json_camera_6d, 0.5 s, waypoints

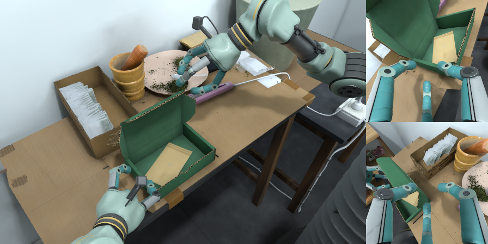R 9 -104 694, -73 53 43, 38 -22 90, 52, tips 0 -34 146, 29 17 147, -29 17 147. L -113 142 640, 9 -31 95, 99 7 -7, 51, tips 0 33 146, 29 -17 147, -29 -17 147. Base. Camera 619, -2 -69 -72
{"right": {"position": [0.009, -0.104, 0.694], "rotation": [-0.571, -0.820, 0.040, 0.378, -0.219, 0.900], "gripper": 0.052, "thumb": [0.000, -0.034, 0.146], "index": [0.029, 0.017, 0.147], "middle": [-0.029, 0.017, 0.147]}, "left": {"position": [-0.113, 0.142, 0.640], "rotation": [0.044, -0.950, -0.311, 0.995, 0.071, -0.075], "gripper": 0.051, "thumb": [0.000, 0.033, 0.146], "index": [0.029, -0.017, 0.147], "middle": [-0.029, -0.017, 0.147]}, "base": [0.000, 0.000, 0.000]}

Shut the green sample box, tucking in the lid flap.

{"right": {"position": [0.007, -0.103, 0.695], "rotation": [-0.570, -0.821, 0.041, 0.379, -0.218, 0.900], "gripper": 0.051, "thumb": [0.000, -0.034, 0.146], "index": [0.029, 0.017, 0.147], "middle": [-0.029, 0.017, 0.147]}, "left": {"position": [-0.113, 0.147, 0.645], "rotation": [0.049, -0.953, -0.299, 0.994, 0.075, -0.074], "gripper": 0.053, "thumb": [0.000, 0.035, 0.147], "index": [0.029, -0.017, 0.147], "middle": [-0.029, -0.017, 0.147]}, "base": [0.000, 0.000, 0.000]}
